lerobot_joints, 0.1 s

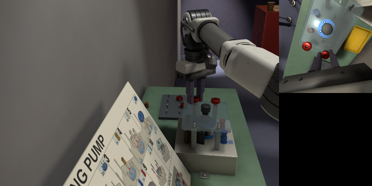R joints -53 97 76 121 76 99 161, 637 -53 993, 0 1 -100, 77 64 0, 24. Torso joints 621. Base. Camera 645 715 1348, 19 -90 -40, -98 -18 -5
{"j1.pos": -53.3, "j2.pos": 97.3, "j3.pos": 75.8, "j4.pos": 120.6, "j5.pos": 76.2, "j6.pos": 98.8, "j7.pos": 161.3, "grip.pos": 22, "t1.pos": 620.8, "forward.pos": 0.0, "left.pos": 0.0, "turn_left.pos": 0.0}

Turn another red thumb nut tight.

{"j1.pos": -53.1, "j2.pos": 97.2, "j3.pos": 75.6, "j4.pos": 120.4, "j5.pos": 76.3, "j6.pos": 99.1, "j7.pos": 164.2, "grip.pos": 36, "t1.pos": 621.0, "forward.pos": 0.2, "left.pos": 0.1, "turn_left.pos": 0.0}
